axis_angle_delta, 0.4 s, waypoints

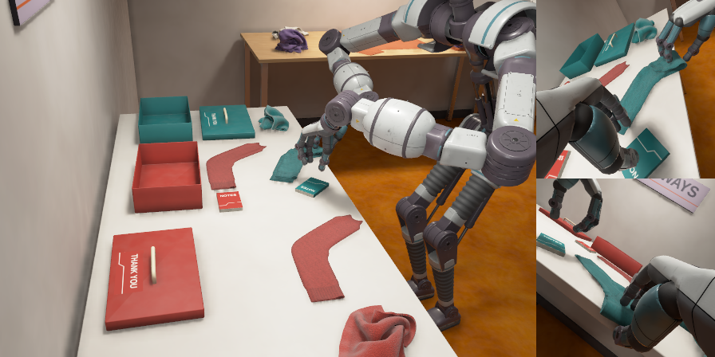R 514 -147 23, 53 6 -85, 84 9 53, 38, tips 21 29 153, 30 86 154, 6 88 154. L 650 99 92, 1 -1 -100, -34 94 -1, 41, tips 21 -28 154, 30 -88 155, 6 -89 155. Base. Camera 1267 1401 789, -29 -83 -47, -95 32 2

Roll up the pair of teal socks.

right position: 0.0 0.0 -0.2; rotation: 0.14 -0.99 0.01 0.9; gripper: 2.6; thumb: 0.0 0.6 0.0; index: 0.0 -0.5 0.0; middle: 0.0 -0.7 0.0
left position: 0.0 0.0 0.0; gripper: 4.1; thumb: 0.0 0.0 0.0; index: 0.0 0.1 0.0; middle: 0.0 0.0 0.0
